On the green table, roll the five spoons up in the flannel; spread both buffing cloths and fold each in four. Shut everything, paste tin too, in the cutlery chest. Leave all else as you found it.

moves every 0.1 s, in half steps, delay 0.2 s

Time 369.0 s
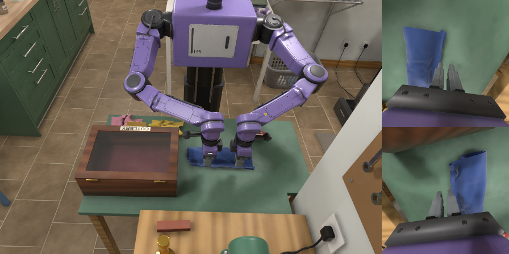C547 R522718405500600494500506600013e452665454 L553718405500600495500495400013e621650457

R499494524496500500500e487508506 L502494525496500500500
R498496515e490506504
L500498507
R500500504
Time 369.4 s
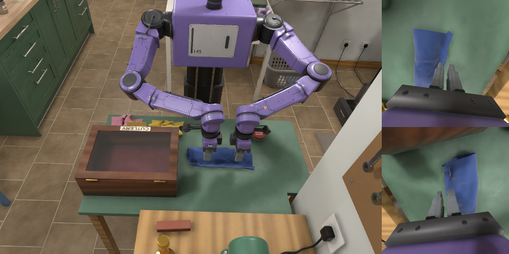C547 R522716409500600491500509600013e449665455 L554716409500600492500492400013e624650459

hold
hold
hold
R500500507502500499509 L501500509502500499510
R501500516503500501529 L499500517503500501529
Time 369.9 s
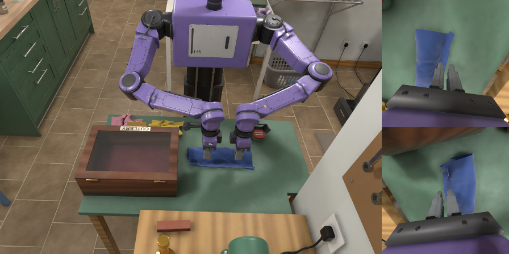C547 R522716410500600491500509600013e449665455 L553716410500600491500491400013e624650459

R500502526504500500500 L501502528504500500500
R500502533507500500521 L501504535507500500521
R500504538509500499500 L501506539509500499500
R499508539510500501521e493508507 L500508540509500499521
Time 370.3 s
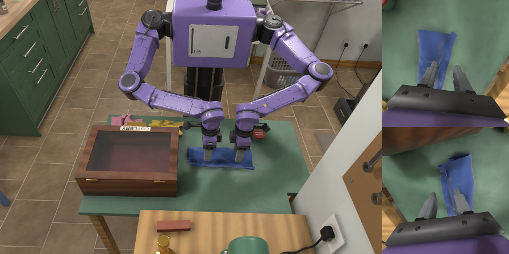C547 R522716413500600492500508600057e448665455 L553716412500600493500493400056e625650459

R499510536510500501500 L500510538509500499500
R500512533510500501504 L500512533509500499504
R501518528 L501518528507500500500e504514507
R500524522504500500500 L499522524
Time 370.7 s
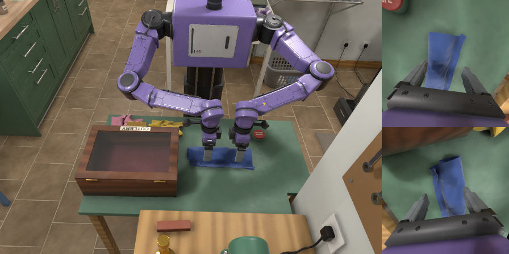C547 R522717419500600497500503600088e447666456 L554717419501600497500497400088e626650460

R499530517 L499530517
R499534513 L499534513
R498538508 L500538507
R499538506e500522512 L500538504
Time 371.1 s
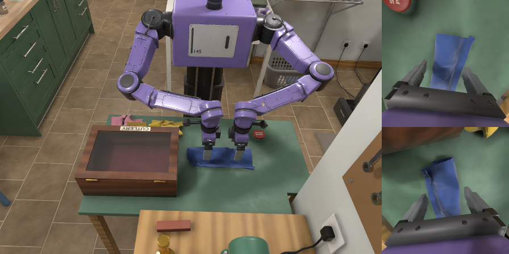C547 R522721422500600500500500600088e446668457 L554721422500600500500500400088e626652461

R499536503e503522512 L501536502
R499532503 L501532502
R500526500 L501526502
R501520502 L500520500
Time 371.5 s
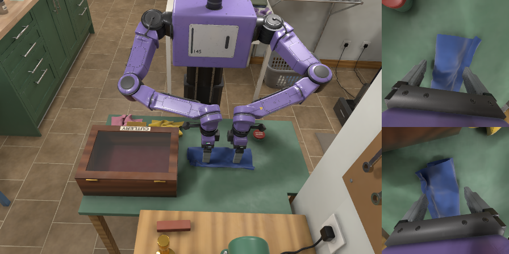C547 R522727423500600500500500600088e446671459 L554727423501600500500500400088e626655461

R500512500 L500512500
hold
R500502500
hold
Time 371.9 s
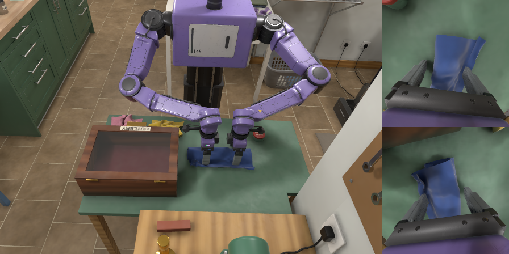C547 R522730423500600500500500600088e447672459 L554730423500600500500500400088e625656461

hold
R500500500 L500500500
R499500498500500500497 L499500498500500500497
R500500496 L500500496
R500500496500500500497 L498500494500500500497
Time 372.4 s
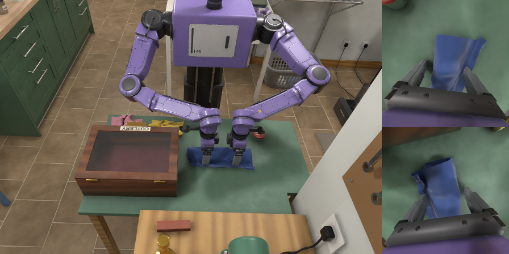C547 R522730423500600500500500600085e447672460 L554730423500600500500500400085e625656461

R500500493 L500500493
R500500493500500500497 L500500493500500500497
R500500493 L500500493
R500500493500498500497 L500500493500500500497
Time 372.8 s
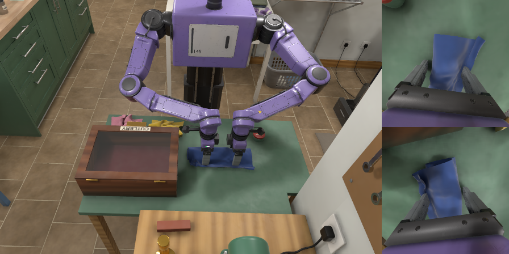C547 R522730422500600500500500600079e447672459 L554730422500600500500500400079e625656461

R500500493 L500500493
R500500493500500500497 L500500493499500503497e498508501
R500500493500500500500 L500500493
R498500494500500500497 L500500493498500501497
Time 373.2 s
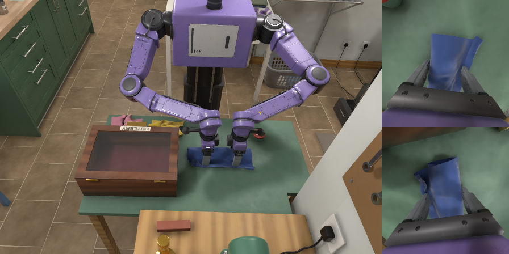C547 R522730421500600500500500600073e447672459 L554730421500600500500500400073e625656461

L498498494500500500500
R500500496500500500497 L500498496500500500497
hold
R499500498500500500497 L499500498500500500497
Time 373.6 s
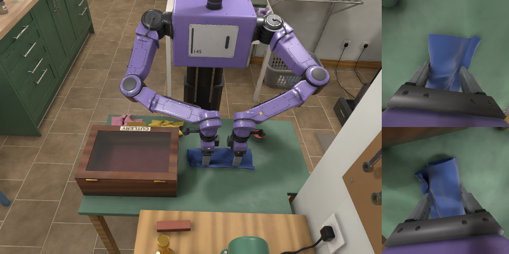C547 R522730420500600500500500600067e448672459 L554730420500600500500500400067e624656461

hold
R500500500500500500497 L500500500500500500497
hold
hold
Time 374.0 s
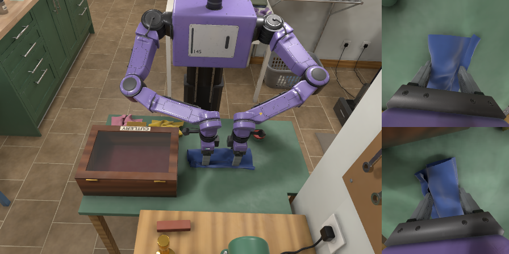C547 R522730420500600500500500600061e448671459 L553730420500600500500500400061e624656461

hold
R500500500500500500497
R500500500500500500509
hold
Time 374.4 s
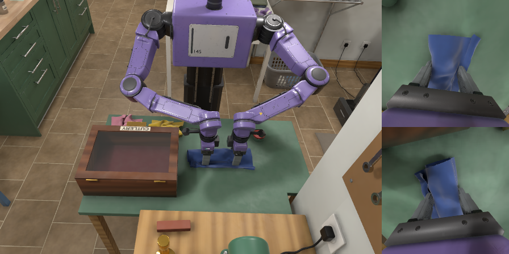C547 R522730420500600500500500600059e448671459 L554730420500600500500500400061e624656461

hold
R500498500500500500497 L499500498500500500497
L501500497
R501500497500500500497 L500500496500500500497
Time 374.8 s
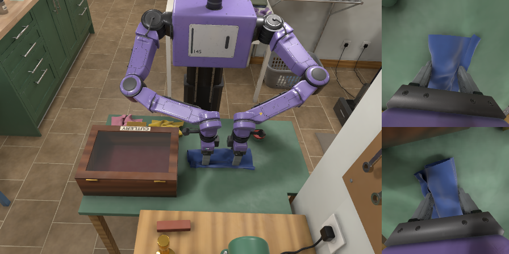C547 R522730420500600500500500600058e448671459 L554730419500600500500500400058e624656461

hold
R500500496500500500497 L500500496500500500497
R500500496
L500502496499500498497
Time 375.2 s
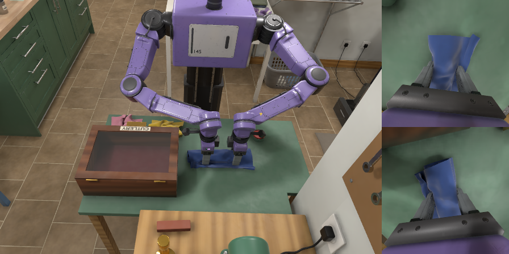C547 R522730419500600500500500600052e448671458 L554730419500600500500500400052e624656461

R500502496
L501500497
L501500497500500500500
hold
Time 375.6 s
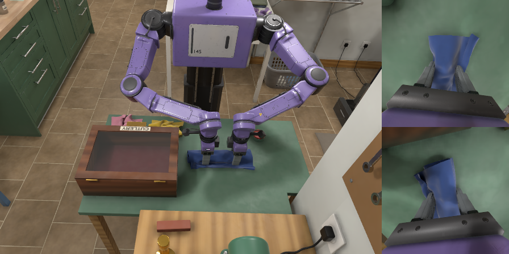C547 R522730419500600500500500600052e448671458 L554730418500600500500500400049e624656460

hold
R500500500500502500497
R500500500500502500509
hold
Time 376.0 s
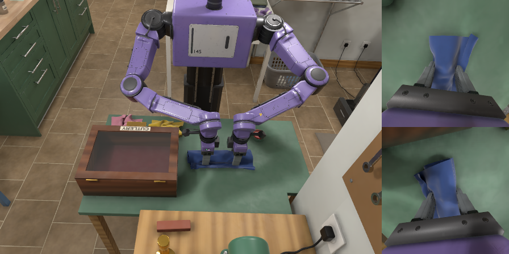C547 R522730419500600500500500600052e448671458 L554730418500600500500500400049e624656460

R500500500500500500500
R500500500500500500497
hold
hold
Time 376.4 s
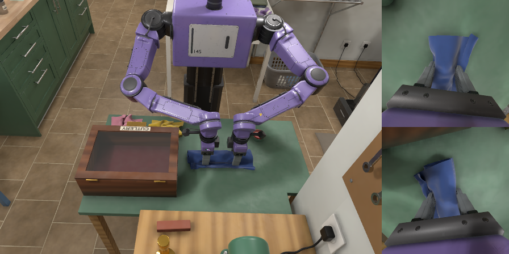C547 R522730418500600500501500600050e448671458 L554730418500600500500500400049e624656460

hold
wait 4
R499502498500500500503 L500502500500500500503
R501504497500500500505e503508505 L500504500500500500505
R501506497
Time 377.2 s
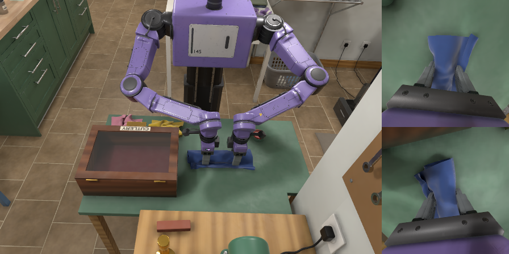C547 R522730418500600500501500600049e448671458 L554730418500600500500500400050e624656460

R501504497500498500507 L499504498500500500507
R500502496 L501504497
R501500494500500500506 L500502496500500500506
R500500493
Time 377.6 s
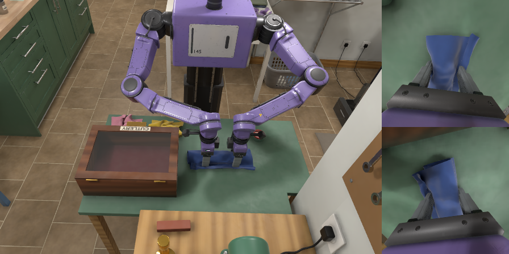C547 R522731418500600500500500600061e449672459 L554731418500600500500500400061e623656460

R500500493500500500506 L500500496500500500506
R500500493 L500500493
R500500493500500500506 L499500491500500500506
R499500491 L501500490
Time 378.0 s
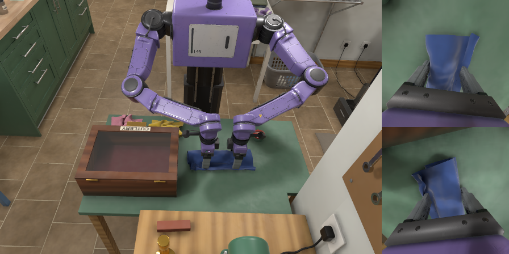C547 R522731417500600500500500600073e449672459 L554731417500600500500500400073e623656460

R501500490500500500506 L501500490500500500506
R500500488 L500500488
R500500488499500498505 L500500488500500500505
R500500488 L499500487
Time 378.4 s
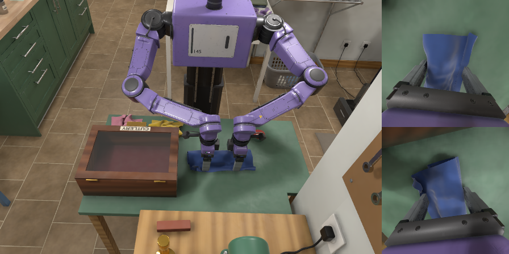C547 R522731416500600500500500600085e450671458 L554731416500600500500500400085e622656460

R500500488 L500500488e494506499
R499500491500500500500 L500498488
R500500493
L501500494
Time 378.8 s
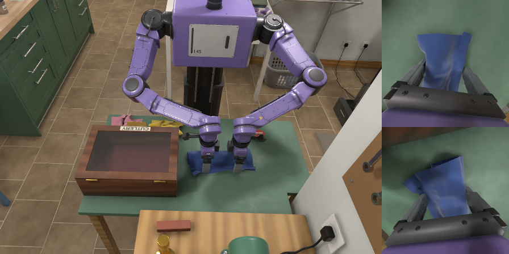C547 R522731414500600500500500600090e451671458 L554731414500600500500500400090e621657459

hold
hold
hold
L500494500
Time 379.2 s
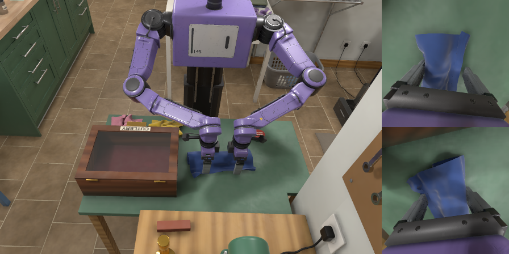C547 R522731413500600500500500600090e451671458 L554731413500600500500500400090e621657459

L500488500
L500480500
L498478501498500501497
L500478500498500501496
L501482502
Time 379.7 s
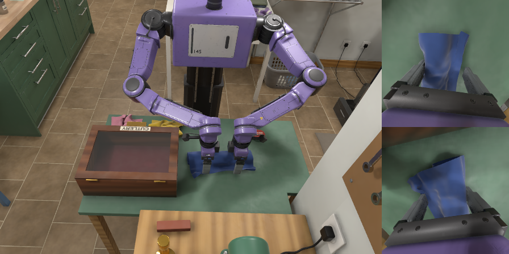C547 R522731413500600500500500600090e451671458 L554729413500600500500500400089e622656459

L504488510500500500497
L505494518
L506500525500500500497e516504511
L509502525
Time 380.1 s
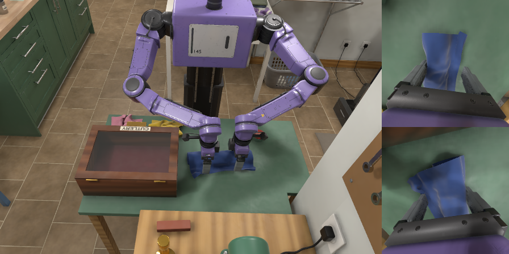C547 R522731413500600500500500600090e451671458 L554727413500600499500499400083e623654459

L509506518500500500497
L508508512
L505512504500500500497
L504512502
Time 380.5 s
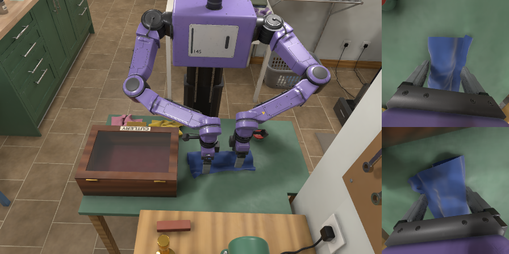C547 R522731413500600500500500600090e451671458 L555727417499600499500499400077e625655461

L503510501500500500497
hold
L500502500500500500497
hold
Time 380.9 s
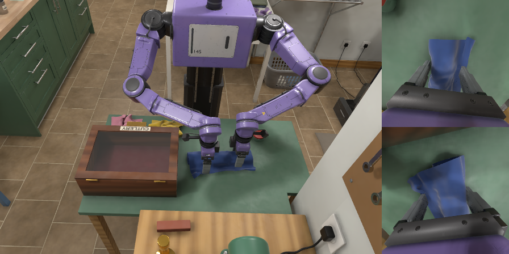C547 R522731413500600500500500600090e451671458 L556729417500600499500499400071e626656461

L498500501500500500497
hold
L500500500500500500497
hold
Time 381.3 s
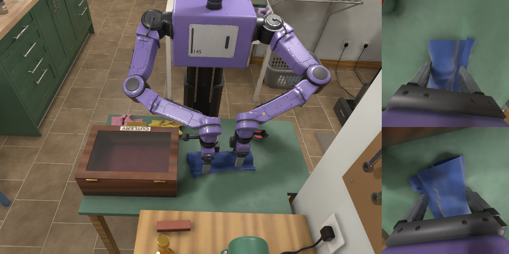C547 R522731413500600500500500600090e451671458 L556729417500600499500499400065e625656461

L500502500502500499497
L500504500
L500508500
L500510500
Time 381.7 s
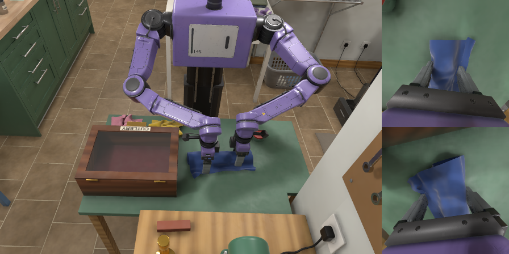C547 R522731413500600500500500600090e451671458 L556729417500600500500500400059e625656461

L500512500
L500510500
L500510500
hold
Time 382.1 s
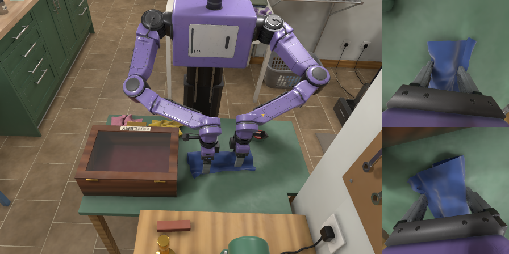C547 R522731413500600500500500600090e451671458 L556731417500600500500500400059e625656461

hold
L500502500
hold
hold
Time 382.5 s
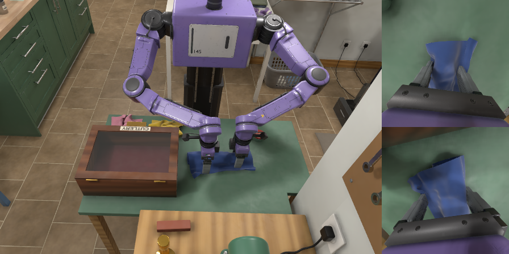C547 R522731413500600500500500600090e451671458 L556732417500600500500500400059e625656461

L502502499499500498504
L501502497499500498510
L501502494
L499502491500500500507
L499502491
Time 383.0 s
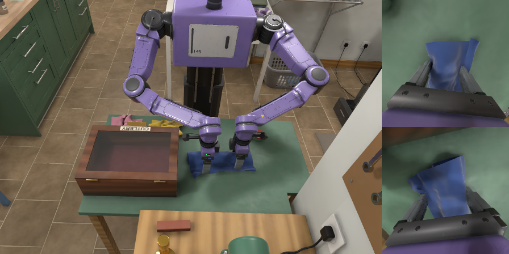C547 R522731413500600500500500600090e451671458 L556732417501600500500500400069e624656461

L499502491500500500507
L501502490
L501502487500500500507
L501502487
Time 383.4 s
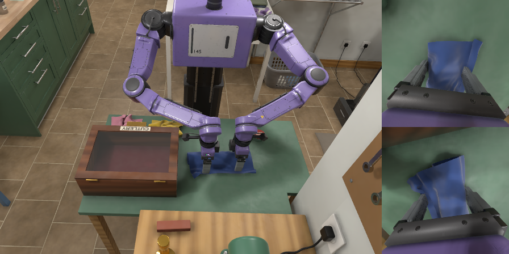C547 R522731413500600500500500600090e451671458 L556732416501600500500500400083e624656460

L500502488500500500503e496508500
L501502490
L501502490
L501502490
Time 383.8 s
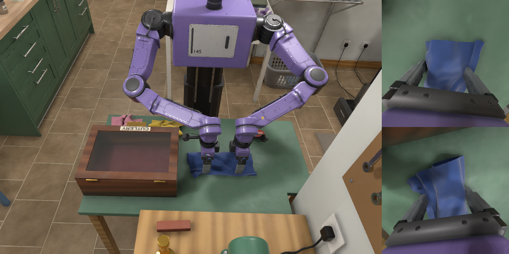C547 R522731413500600500500500600090e451671458 L556732414501600500500500400093e623657460

L499502491
L499502491
hold
hold
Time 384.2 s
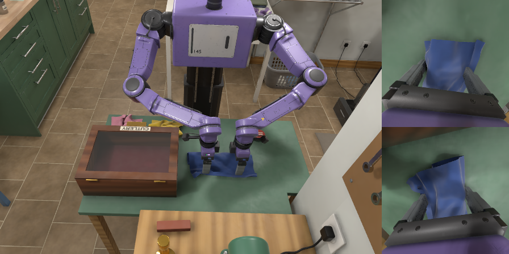C547 R522731413500600500500500600090e451671458 L556732413501600499500499400093e622657460

hold
hold
L499500498501500502497
R500498500 L497496499
R500494500 L496492500
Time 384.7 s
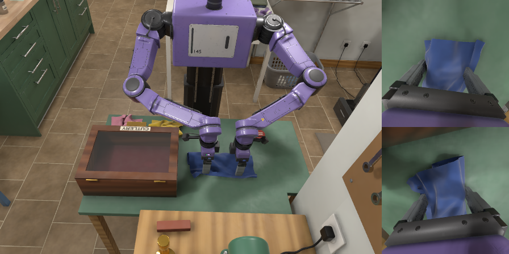C547 R522731413500600500500500600090e451671458 L556732412501600499500499400093e622657460

R500492500500500500497 L494488502503500501497
R498492501500500500496 L495490503
R499494503 L494492506500500500497
R499498506500500500497 L495496508500500500500
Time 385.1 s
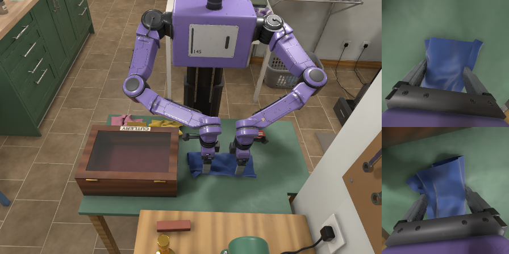C547 R522730413500600500500500600086e451671457 L555731412500600500500500400087e622657459

R500498507 L496498509500500500497
R500500512500500500497 L496498512
R501500513e496506505 L496500517500500500497
R500500514500500500497e496508505 L496500517
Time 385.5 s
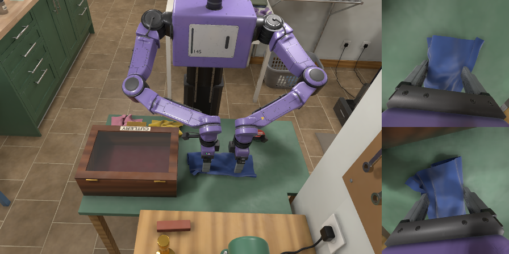C547 R522730414500600500500500600080e450670457 L554730413500600500500500400081e622656459

R500500514 L497500518500500500497
R500500514500500500497 L498500515
R501502513 L499500513500500500497
R499502510500500500497 L499500510
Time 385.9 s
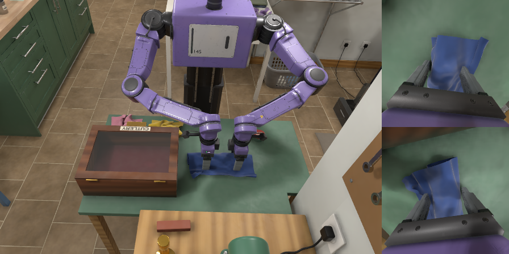C547 R522730416500600500500500600074e449671458 L554730416500600500500500400075e623656460

R500502507 L500502507500500500497
R500500504500500500497
L499500503500500500497
R500500500501500502497
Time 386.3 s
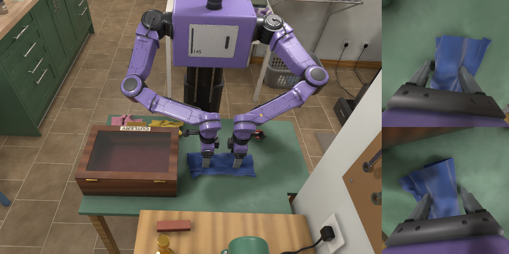C547 R522730418500600500500500600068e448672459 L554730417500600500500500400069e623656460

L500500500500500500497
R500500500500500500497
L500500500500500500497
R501500502500500500497
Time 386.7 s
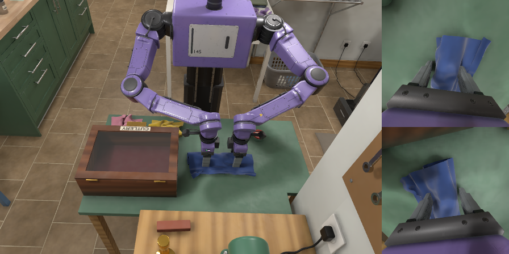C547 R522730418500600500500500600062e449671458 L554730417500600500500500400063e623656460

L500500500500500500497
R498500501500500500497 L500500500
L500500500500500500497
R500500500500500500497
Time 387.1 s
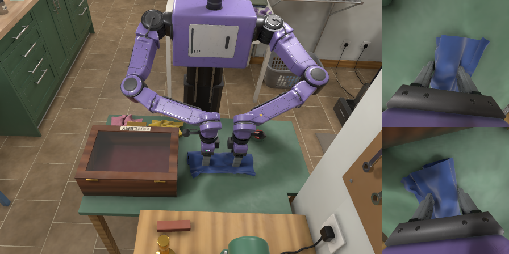C547 R522730418500600500500500600056e449671458 L554730417500600500500500400057e623656460

L500500500500500500497
R502500499500500500497 L503500501
R506500501 L507500500500500500497
R512500500500500500497 L512498500
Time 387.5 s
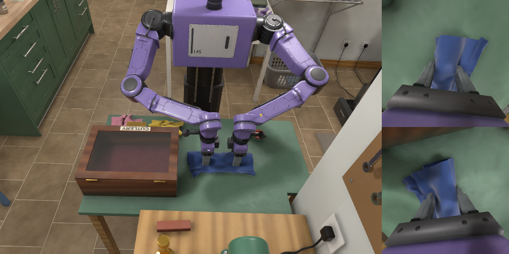C547 R522730418500600500500500600051e449671458 L554730417500600500500500400051e623656460

R519500500 L519498500500500500497e514504510
R524500501500500500497 L524498501
R529500501 L527500502500500500497
R529500501e527504497 L529500501
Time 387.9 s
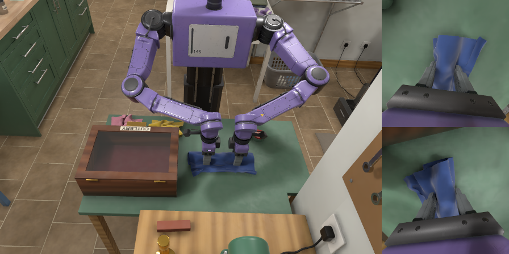C547 R524730418500600500500500600045e451671458 L556730417500600500500500400045e625656461

R531500500e529504498 L531500500
R531500500e529504498 L531500500
R531500500e528502496 L532500501
R532500501e528500496 L532500501
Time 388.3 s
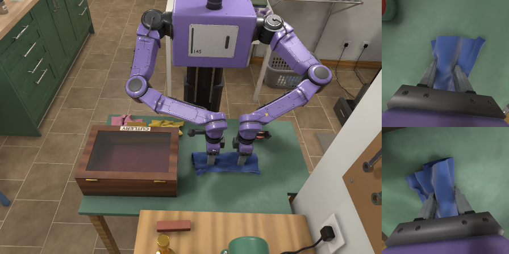C547 R528730418500600500500500600045e455671457 L560730418500600500500500400042e629656463

R532500501e528500496 L532500501
R531500500 L529500501
R528500499 L528500499
R523500499 L523500499
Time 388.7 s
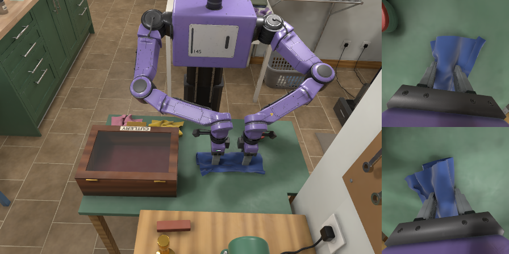C547 R533730418500600500500500600045e460671457 L565730418500600500500500400042e632655466

R519500500 L519500500
R514500500 L514500500
hold
hold
